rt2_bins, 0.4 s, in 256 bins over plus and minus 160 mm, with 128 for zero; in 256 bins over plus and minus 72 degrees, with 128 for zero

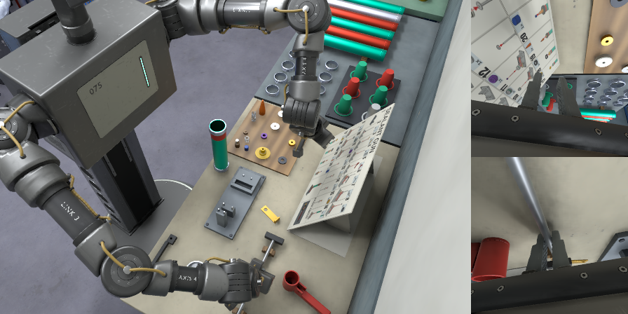R 582 -48 15, -7 49 -87, -99 -15 0, 9. L 532 383 156, 13 51 -85, -97 25 0, 25. Base. Camera 763 -368 1109, -36 46 -82, 81 59 -2

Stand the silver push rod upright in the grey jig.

0 127 133 155 129 124 132 255 128 128 128 128 128 128 198 128 128 128
